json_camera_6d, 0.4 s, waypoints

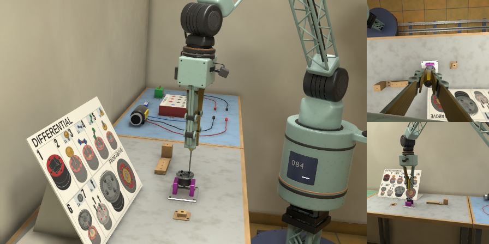R 25 49 1336, -7 96 28, -28 25 -93, 21. Base. Camera 584, 7 -96 -28
{"arm": {"position": [0.025, 0.049, 1.336], "rotation": [0.957, 0.143, -0.251, -0.280, 0.249, -0.927], "gripper": 0.021}, "base": [0.000, 0.000, 0.000]}

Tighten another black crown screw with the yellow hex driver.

{"arm": {"position": [0.024, 0.053, 1.337], "rotation": [0.989, 0.031, 0.144, 0.129, 0.287, -0.949], "gripper": 0.000}, "base": [0.000, 0.000, 0.000]}
